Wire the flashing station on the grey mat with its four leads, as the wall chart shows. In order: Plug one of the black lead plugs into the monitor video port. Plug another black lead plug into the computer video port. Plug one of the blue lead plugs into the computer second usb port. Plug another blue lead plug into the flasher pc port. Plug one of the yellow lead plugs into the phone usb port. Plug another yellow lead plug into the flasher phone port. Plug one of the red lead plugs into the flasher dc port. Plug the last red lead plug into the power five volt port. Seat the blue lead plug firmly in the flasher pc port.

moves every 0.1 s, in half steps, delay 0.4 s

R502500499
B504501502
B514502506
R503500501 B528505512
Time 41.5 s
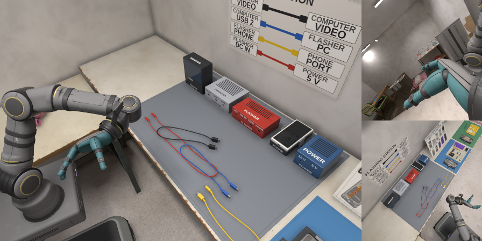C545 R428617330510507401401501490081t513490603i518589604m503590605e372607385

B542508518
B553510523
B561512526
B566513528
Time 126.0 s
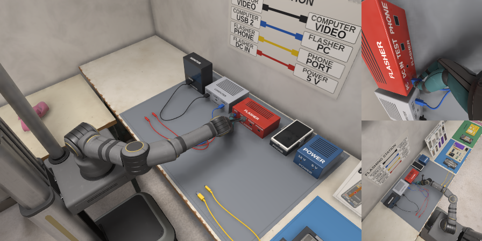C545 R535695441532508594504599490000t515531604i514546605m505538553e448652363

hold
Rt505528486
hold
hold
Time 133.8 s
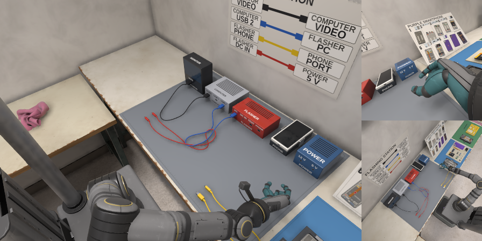C545 R550680347520545587598495480015t513520604i513559605m505536562e452617298

R393506492499458504500e485484518
R432502495
R467500497501484504500
hold
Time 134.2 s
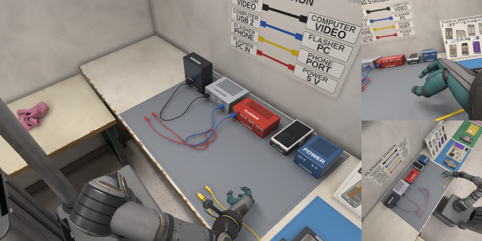C545 R523685347492554584597485519015t513520604i513559605m505536562e446610304

hold
hold
R501498502500500500500
hold
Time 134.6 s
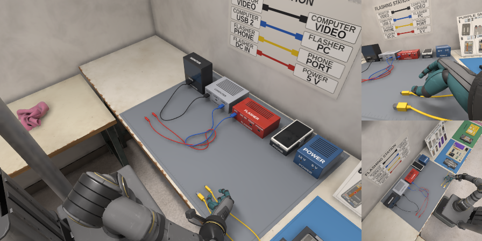C545 R506686346474554580591486539015t513520604i513559605m505536562e444608306

R501504504t500503500i500497500
R504518505500496500500t500506499i501496499
R505530509500494500500t499500500i500501500
R505538509500492500500t500502500i500499500
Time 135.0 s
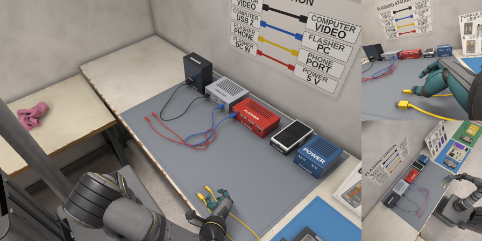C545 R505686346472554579590487541015t513520604i513559605m505536562e444608306

R505536509499492498500t501512497i501489497m500500499
Rt500500501i500498500m500500501
Rt500505499i500496499m500501500
Rt499494501i499505502m500500501
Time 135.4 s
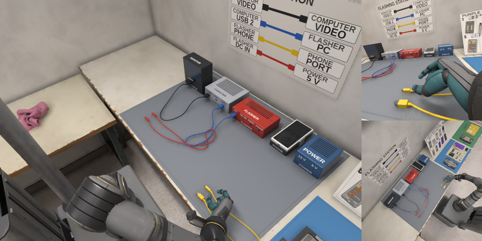C545 R505689347471554579589486543011t513523604i513558605m505536562e446610305

hold
hold
hold
hold
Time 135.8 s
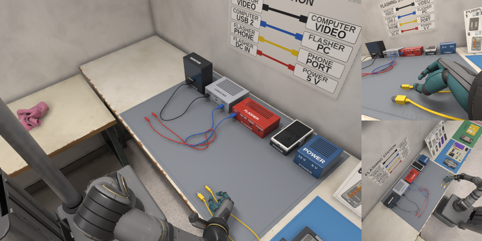C545 R506692347469554578588486545004t513528604i513553604m505537562e448613302

R498502513t500501500i500499500
R494504525t501506499i501494499m500500499
R488508543500498500500t500502500i500498500m500500499
R485514552t501506499i501494499m500500499
R485526552t499497501i499502501m500500501
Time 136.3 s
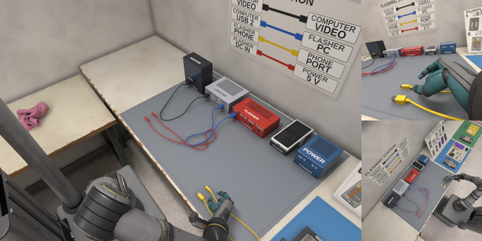C545 R506692347469554578588486545010t512523604i513556605m505536562e448613302

R489538546500498500500m500500501
R492542532i499503500
R497538520t500498500
R497526510
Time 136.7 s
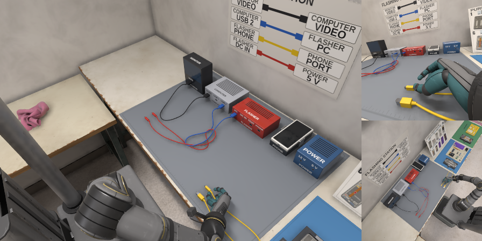C545 R504694353468554578588486546003t513528604i514551605m505536562e449613302

hold
R499510503
hold
Rt495498501
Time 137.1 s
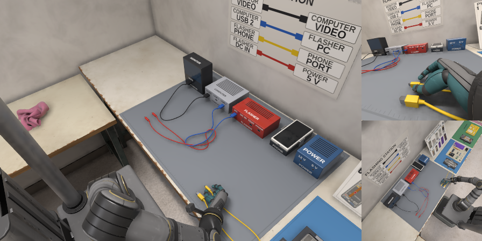C545 R503699358468554578587486546008t513524604i513554605m505536563e452616300

Rt494498501
R500504506t494500501i500499500
Rt495503500i500496500
R500504506500500500500
